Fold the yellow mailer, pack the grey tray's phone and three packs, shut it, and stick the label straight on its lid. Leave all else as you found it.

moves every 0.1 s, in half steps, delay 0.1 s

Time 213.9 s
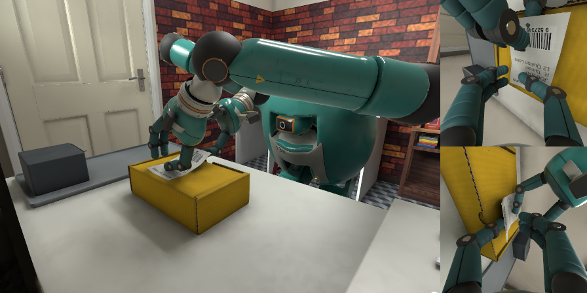C517 R491538378436542435470409471022t500477645i512517647m488517647e469484452 L475541367453576545554565447015t500517645i512484647m488484646e576510346

Rt500503500
Rt500503500
hold
Rt500502501
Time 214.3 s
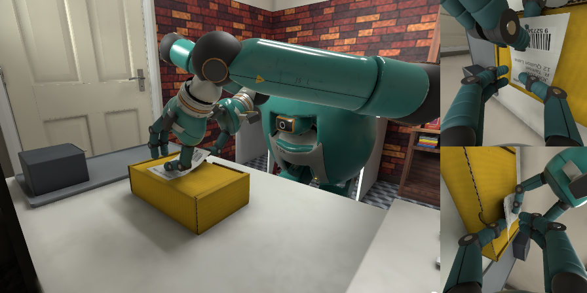C517 R491538378436542435470409471019t500481645i512517647m488517647e469484452 L475541367453576545554565447016t500517645i512484647m488484646e576510346

Lt500513504
Rt500501500
hold
R500500500
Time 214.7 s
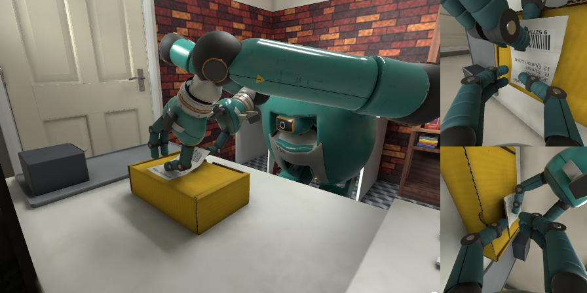C517 R491538378436542435470409471017t500482646i512517647m488517647e469484452 L475541367453576545554565447016t500517645i512484647m488484646e576510346

R504500504 Lt500512503
R506500506
R508498508
R498500498 L500500500500500500500
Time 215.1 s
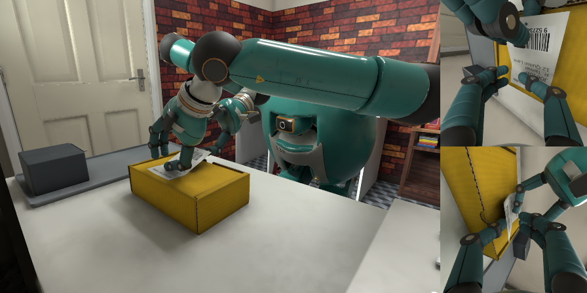C517 R491538379436542436470409471019t500481646i512517647m488517647e469484452 L475541367453576545554565447015t500516645i512484647m488484646e576510346

hold
Rt500501499
Lt500508502
Lt500507502
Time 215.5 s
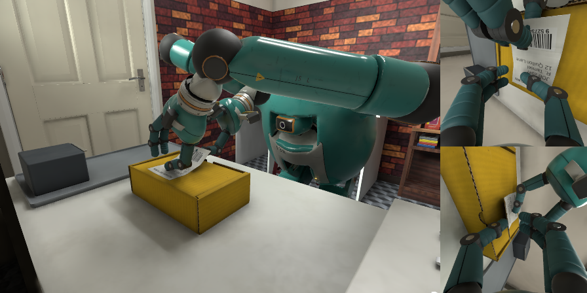C517 R491538379436542435470409471017t500482645i512517647m488517647e469484452 L475540368453576545554565447019t500520646i512484647m488484646e576509346

hold
Lt500506502
L500510496t500505501
Rt500500501 L502518496500500496500
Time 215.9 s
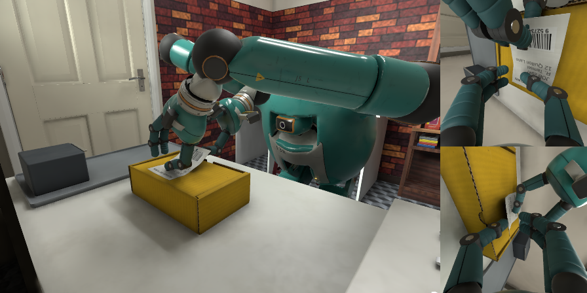C517 R491538379436542435470409471017t500483645i512517647m488517647e469484452 L475540368453576545554565447019t500520646i512484647m488484646e576509346

L506520500t500504501
L510518506
L514514512
Rt500499500 L514512514
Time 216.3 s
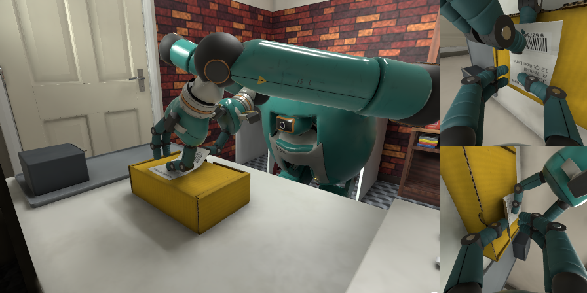C517 R491538378436542435470409471017t500483646i512517647m488517647e469484452 L476541368453576544555565447013t500515644i512484647m488484646e576510345

L514512516
L516510514t500510504
L514510512
L508510508t500511504
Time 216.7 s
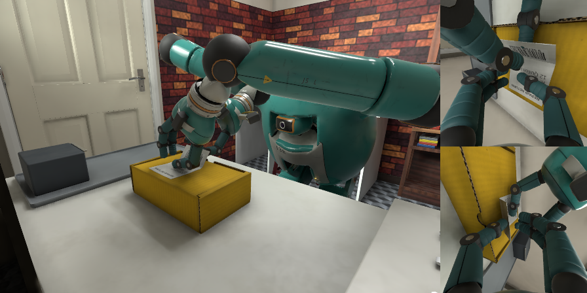C517 R491538378436542435470409471019t500481646i512517647m488517647e469484452 L479541371453576544555565447013t500514644i512484647m488484646e579510344

Rt500502499 Lt500511504
Lt500512504
hold
hold
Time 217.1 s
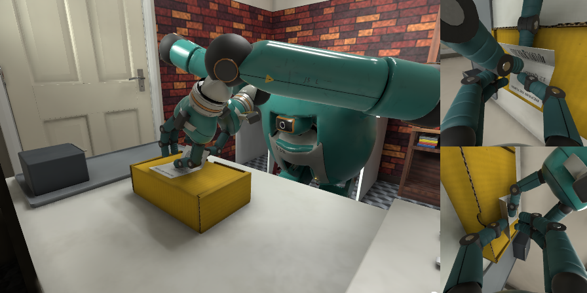C517 R491538378436542435470409471019t500481646i512517647m488517647e469484452 L479541371453576544555565447014t500515645i512484647m488484646e580510343

R504498502t500503499 Lt500512503
R506498506
R508498508 Lt500512503
R510498508t500504498 Lt500513503
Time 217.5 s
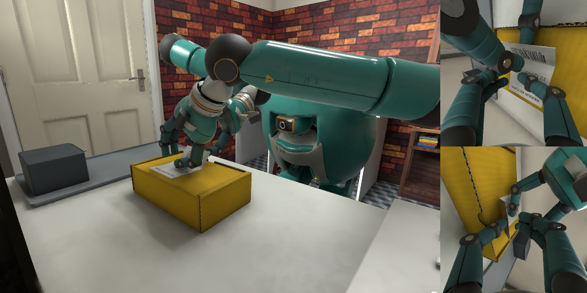C517 R491538379436542435470409471020t500480646i512517647m488517647e469484452 L479541371453576545555565447014t500515645i512484647m488484646e580510343

R510496510t500505498
R512496510 Lt500513504
R512494510t500507498
R512494510t500507497
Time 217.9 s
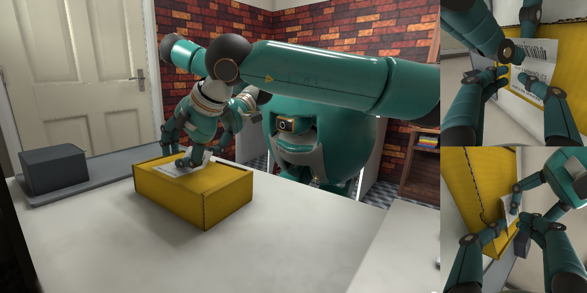C517 R493538381436542436470409471021t500479646i512517647m488517647e470484452 L480541372454576545555565447015t500516645i512484647m488484646e580510343

R512494510t500508497
R514496510
R514496510t500508497
R512494510t500508497
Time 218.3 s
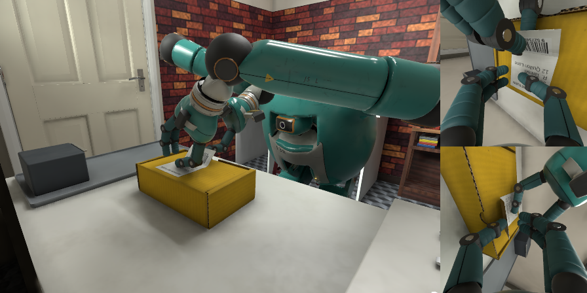C517 R495538383436542436470409471020t500480646i512517647m488517647e470484451 L480541372454576545555565447015t500516645i512484647m488484646e580510343

R510494508t500509496
hold
R506496504 Lt500513504
hold
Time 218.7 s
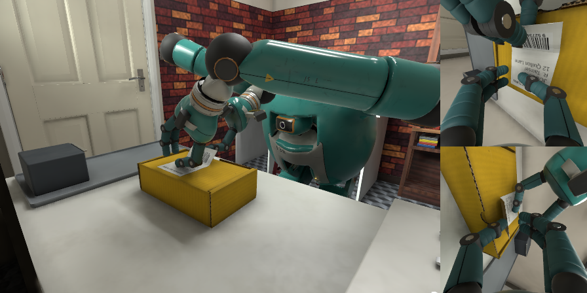C517 R495538383436542436470409471018t500481646i512517647m488517647e470484451 L480541372454576545555565447015t500516645i512484647m488484646e580510343

hold
R506496504
R508496506t500508497e506490498
R512496508
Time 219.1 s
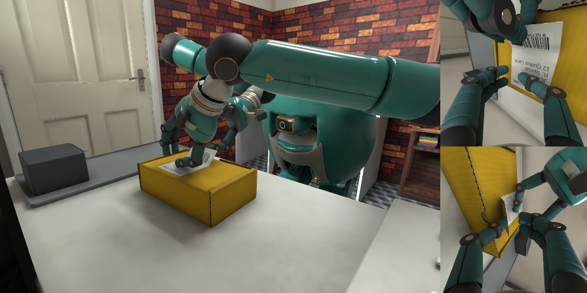C517 R496538384436542436470409471018t500482645i512517647m488517647e470484451 L480541372454576545555565447015t500516645i512484647m488484646e580510343

R514496510
R508500510t500498501
R504502508t500494503
R506502506
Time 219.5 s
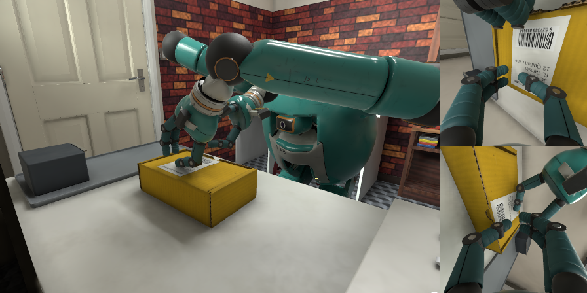C517 R498537386436542435470409471013t500487644i512517647m488517647e472483450 L480541372453576545555565447015t500516645i512484647m488484646e580510344

R504502504t500496501
hold
hold
hold
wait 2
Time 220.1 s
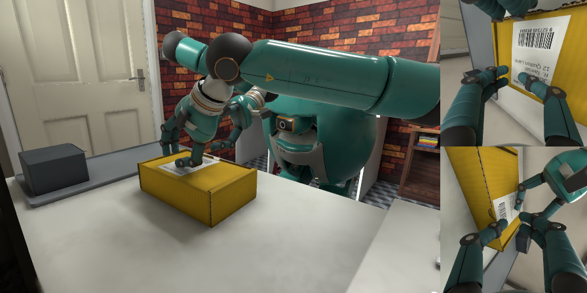C517 R499537387436542435470409471018t500482645i512517647m488517647e472483449 L480541372453576545555565447015t500516645i512484647m488484646e580510343

hold
R498500498 Lt500513503
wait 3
R483482544512496488500 L502500500500496498500
R465464585524492476500e438458627 L506488502500494498500
R453462591530492468500e432460663 L512490512
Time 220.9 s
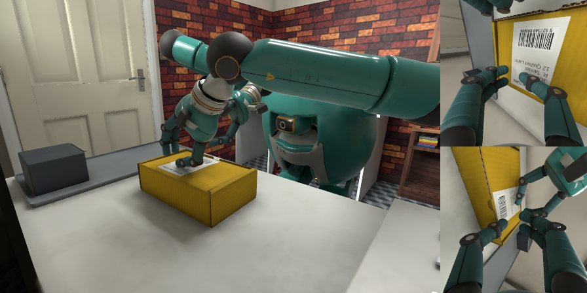C517 R497534393440549437465413465018t500482645i512517647m488517647e469481454 L480540372453576544556564448018t500519646i512484647m488484646e580510343

R449470575533492460500e443484669 L518500518t500507502
R443476559533492456500e458502665 L514516512t500502501
R439478553531494454500 L506524504t500500501
R437478551531494452500 L504510504t500501501
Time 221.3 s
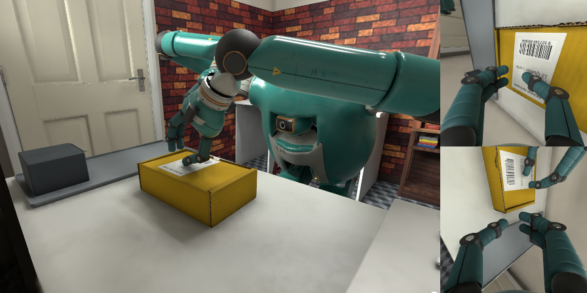C517 R486529409462577449446437444018t500482645i512517647m488517647e457477489 L483540374452577543556564448020t500521646i512484647m488484646e583509342

R437480549531494452500 L504494508t500503501e502488500
R437482549531492454500 L512492516
R439480551531492454500 L520500522t500501500
R441482551531492454500 L516514514t500496499
